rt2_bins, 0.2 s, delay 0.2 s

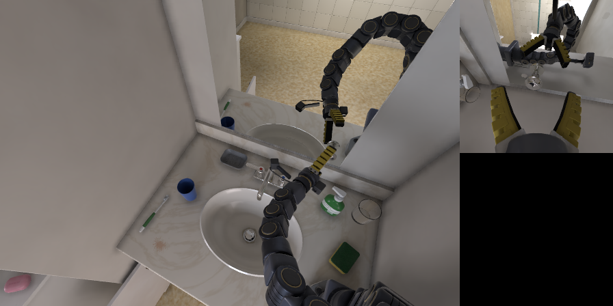R 197 -288 69, -33 -93 -14, -4 -13 99, 76. Camera 255 94 616, 30 -46 -84, -89 -45 -7

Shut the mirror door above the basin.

0 135 147 134 128 128 128 37
